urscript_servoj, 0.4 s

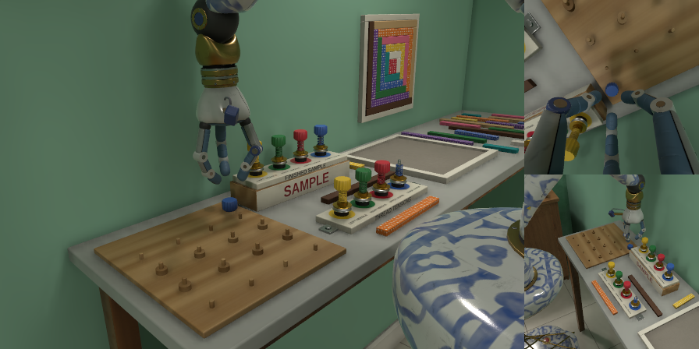R joints -11 40 7 88 -6 52 -21, 560 135 80, -1 -1 -100, 76 65 -1, 34, tips 0 -25 147, 21 12 146, -22 13 146. Torso joints 528. Base. Camera -80 468 314, 80 -51 -32, -54 -84 -4
servoj([-0.1859, 0.6981, 0.1194, 1.5446, -0.1075, 0.9140, -0.3674])
rq_move(194)
set_thumb([0.000, -0.025, 0.147])
set_index([0.021, 0.012, 0.146])
set_middle([-0.022, 0.013, 0.146])
set_torso([0.528])
set_base([0.000, 0.000, 0.0000])

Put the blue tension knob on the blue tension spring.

servoj([-0.1896, 0.7443, 0.1129, 1.5669, -0.1126, 0.8392, -0.3587])
set_middle([-0.021, 0.013, 0.146])
